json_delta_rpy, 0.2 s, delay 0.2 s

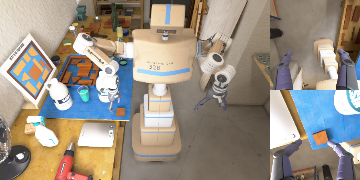R 307 -323 108, 0 0 -100, -93 37 0, 74, tips 0 -46 146, 0 45 147. L 471 199 284, 0 0 -100, 0 -100 0, 126, tips 0 75 146, 0 -74 147. Base. Camera 1073 -162 1056, -69 -3 -72, -1 100 -3

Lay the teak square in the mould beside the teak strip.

{"right": {"position": {"x": -5.2, "y": 13.5, "z": -8.7}, "rotation": {"roll": -0.1, "pitch": -0.2, "yaw": 7.5}, "grip": 0.59}}
